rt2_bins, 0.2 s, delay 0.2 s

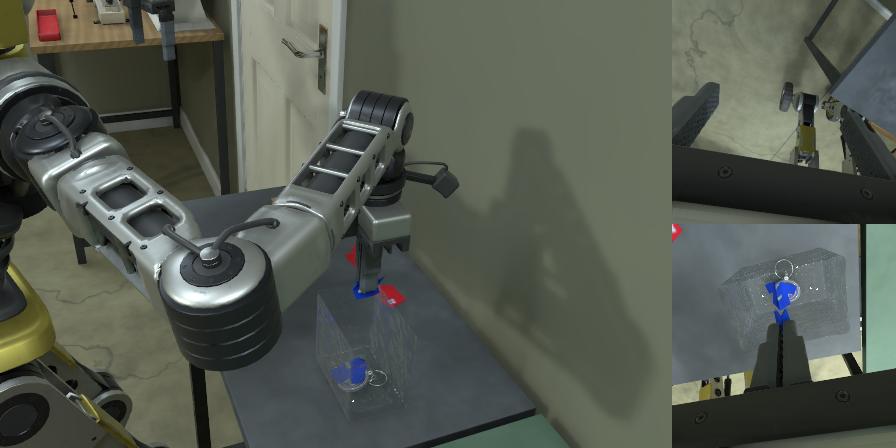R 313 -416 174, 0 0 -100, -34 -94 0, 2. L 413 299 261, 0 0 -100, 0 -100 0, 110. Base. Camera -170 -888 672, 57 63 -53, 76 -65 4

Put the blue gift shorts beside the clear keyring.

0 128 128 122 128 128 128 255 128 128 128 128 128 128 0 128 128 128
